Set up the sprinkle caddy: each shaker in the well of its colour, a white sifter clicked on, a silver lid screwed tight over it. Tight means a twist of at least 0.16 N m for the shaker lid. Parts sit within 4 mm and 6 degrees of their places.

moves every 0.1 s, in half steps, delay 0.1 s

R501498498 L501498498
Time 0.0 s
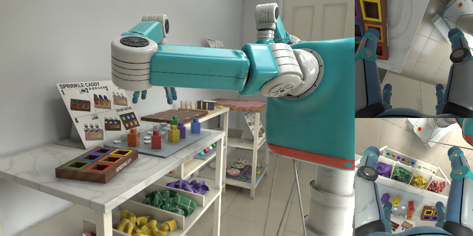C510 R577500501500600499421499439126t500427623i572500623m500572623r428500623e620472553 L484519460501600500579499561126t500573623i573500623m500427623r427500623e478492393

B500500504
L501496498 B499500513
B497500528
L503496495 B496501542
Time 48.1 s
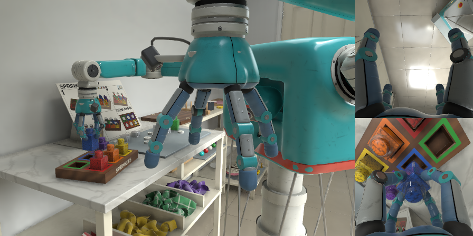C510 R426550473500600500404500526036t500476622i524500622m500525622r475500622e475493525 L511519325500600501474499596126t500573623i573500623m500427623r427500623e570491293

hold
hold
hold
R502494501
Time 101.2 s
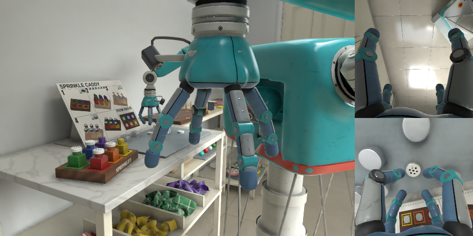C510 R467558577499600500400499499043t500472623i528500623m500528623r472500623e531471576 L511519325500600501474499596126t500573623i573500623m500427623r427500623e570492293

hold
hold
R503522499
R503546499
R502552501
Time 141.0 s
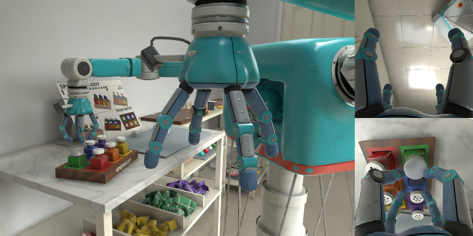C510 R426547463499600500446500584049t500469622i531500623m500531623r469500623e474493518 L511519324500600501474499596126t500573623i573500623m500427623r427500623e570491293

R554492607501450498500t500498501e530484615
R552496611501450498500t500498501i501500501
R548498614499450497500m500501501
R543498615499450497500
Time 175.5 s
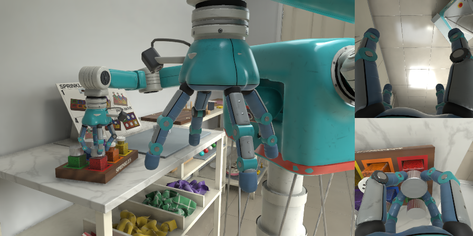C510 R439555449500600499401500488035t500477622i523500622m500525622r475500622e474507512 L511519325500600501474499596126t500573623i573500623m500427623r427500623e570492293

R500496500500610500500t500519490i472501484r528501485
R502498501500610500500t500515493i477501489m500478490r523501489
R502496501499612502500t500513494i480502491m499482492r520502491
R502496501501610503500i480502491r520502491e502506501
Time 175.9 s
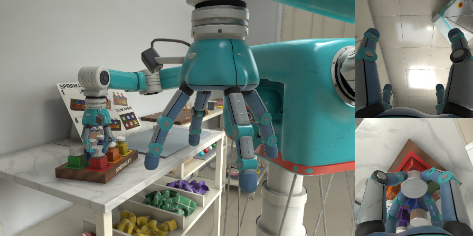C510 R439555449500600499424501565035t500477622i523500622m500525622r475500622e474509512 L511519325500600501474499596126t500573623i573500623m500427623r427500623e570492293

R500496500500610500500i480502490r520502491
R499496502500610500500i479502490m499481492r520502491
R501496503500594500500t500514494i479502490r521502491
R502496501500570500500i479502490r521502491
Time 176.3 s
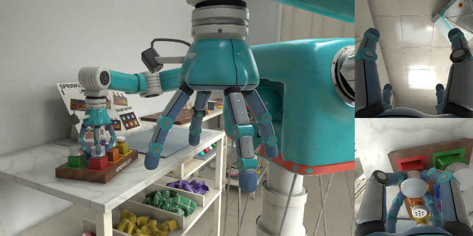C510 R439555449500600500484500599035t500477622i524500622m500525623r475500622e475511511 L511519325500600501474499596126t500573623i573500623m500427623r427500623e570492293

R502496501499542502500i479502490r521502491
Ri479502490r521502491
R500496500i480502490r520502491
Ri480502490m499481492r520502491
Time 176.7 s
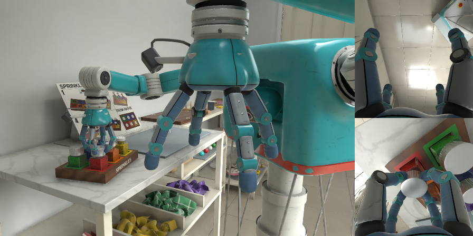C510 R439555449500600500510500600035t500477622i523500622m500525623r475500622e475512511 L511519325500600501474499596126t500573623i573500623m500427623r427500623e570492293

Rt500513494i480502490r520502491
R502496501500500500500t500512495i482502492m499483493r518502492
R502496501500498500500t500506498i491501497m500492497r509501497
R502496501500496500500t500499500i501500500m500501500r499500500
R502494501500480500500t500498500i502500500m500502500r498500500
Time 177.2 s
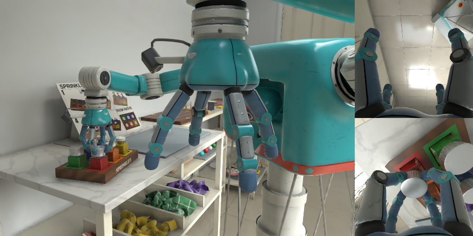C510 R439555449500600500508500600036t500476622i524500623m500526623r475500623e475512511 L511519325500600501474499596126t500573623i573500623m500427623r427500623e570492293

R502494501502460501500t500497500i503500500m500503500r497500500e497488501
R500496500502436501500t500497500i503500500m500503500r497500500
R502496501500414500500t500493500i507500500m500506500r494500500
R502496501500402500500r493500500
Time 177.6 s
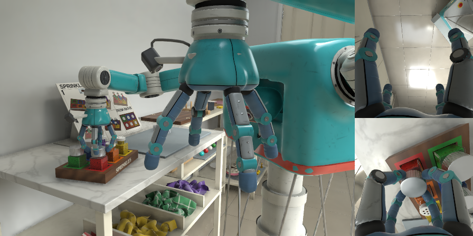C510 R439555449500600500472500596043t500473623i527500623m500529623r471500623e474510512 L511519325500600501474499596126t500573623i573500623m500427623r427500623e570492293

R502496501500400500500i505500500r496500500
R502496501500400500500t500498500i503500500
R502496501500398500500e498486504
R502496501500398500500
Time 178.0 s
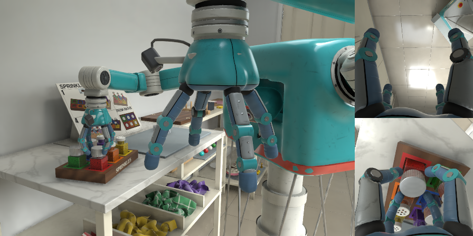C510 R439555449500600500414500551053t500467623i533500623m500533623r466500623e474508512 L511519325500600501474499596126t500573623i573500623m500427623r427500623e570492293

R503496499500398500500
R503496499500398500500
R502496501502398501500
R502496501502398501500
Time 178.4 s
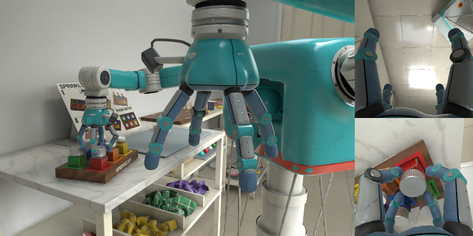C510 R439555449500600500403500477053t500467623i533500623m500534623r466500623e474506512 L511519325500600501474499596126t500573623i573500623m500427623r427500623e570492293

R502496501500398500500
R502496501500398500500
R502498501500398500500e497488501
R500496500500398500500
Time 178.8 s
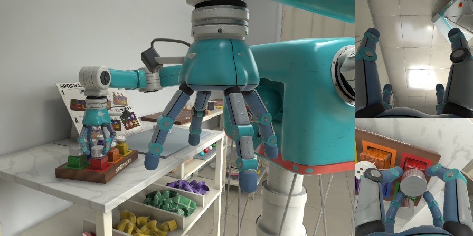C510 R439555449500600500446500416053t500467623i534500623m500534623r466500623e473504513 L511519325500600501474499596126t500573623i573500623m500427623r427500623e570492293

R500496500500398500500
R502496501502400501500
R502496501502398501500
R502496501500396500500
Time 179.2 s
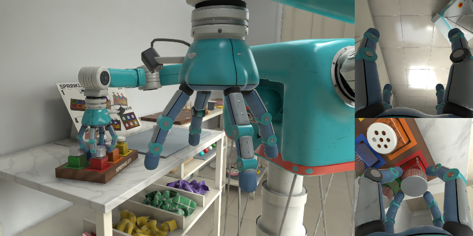C510 R439555449500600500528500404053t500467623i534500623m500534623r466500623e473503512 L511519325500600501474499596126t500573623i573500623m500427623r427500623e570492293

R502496501500400500500
R502496501500428500500
R503496499500470500500
hold
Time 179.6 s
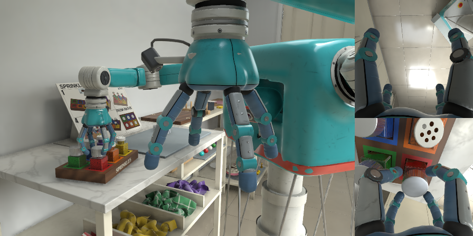C510 R439555449500600500571500430053t500467623i534500623m500534623r466500623e473503513 L511519325500600501474499596126t500573623i573500623m500427623r427500623e570492293

hold
R502498501i499500500m500499500r501500500
Rt500509500i490500500m500491500r510500500
R502498501500502500500t500503500i495500499m500495499r505500499
R502496501500508500500t500512496i482500494m500482494r518500494
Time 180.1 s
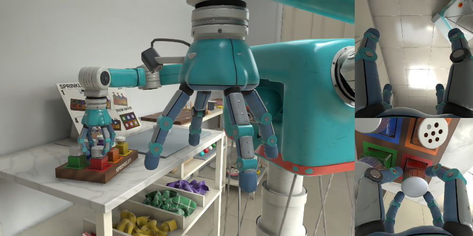C510 R439555449500600500572500430046t500471623i530500623m500530623r470500623e473503513 L511519325500600501474499596126t500573623i573500623m500427623r427500623e570492293

R502496501500520500500t500504500i495500500m500496500r505500500
R502496501500536500500t500503501i502500501m500503501r498500501e500496500
R502496501500568500500t500506499i489500497m500490497r510500497
R500498500500596500500t500516492i474500486m500474487r525500487
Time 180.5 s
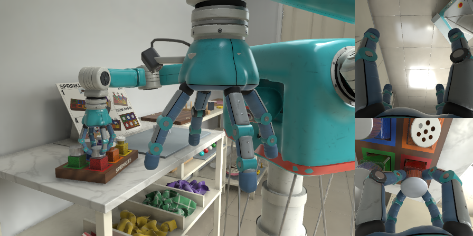C510 R439555449500600500555500416040t500474623i527500623m500528623r473500623e473503513 L511519325500600501474499596126t500573623i573500623m500427623r427500623e570492293

R501498498500606500500t500523487i464500477m500464478r534500479
R501496498499612502500r532500481
R502496501499612502500e501504503
R502496501498610499500t500520489r530500482
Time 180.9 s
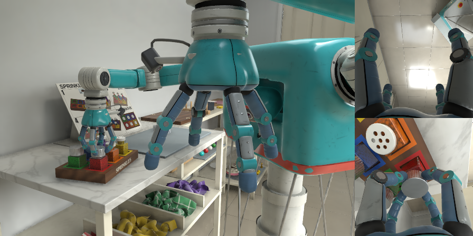C510 R439555449500600500468500405035t500477621i525500622m500526622r477500621e474505512 L511519325500600501474499596126t500573623i573500623m500427623r427500623e570492293

R500496500498612499500
R500496500500610500500i465501478r530501482
R502496501499610502500e498500499
R503496499499612502500
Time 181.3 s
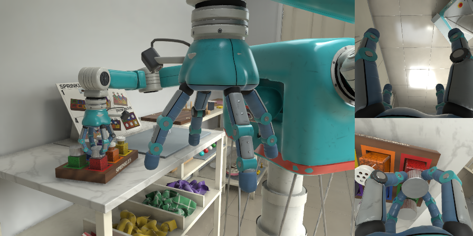C510 R439555449500600500409500459035t500477621i525500622m500526622r477500621e474506512 L511519325500600501474499596126t500573623i573500623m500427623r427500623e570492293

R500496500500612500500
R500496500498610499500i465501478m501465478r530501482
R500496500497610501500i465501478m501465478r530501483
R500496500499612502500i465502478m501465478r530502483
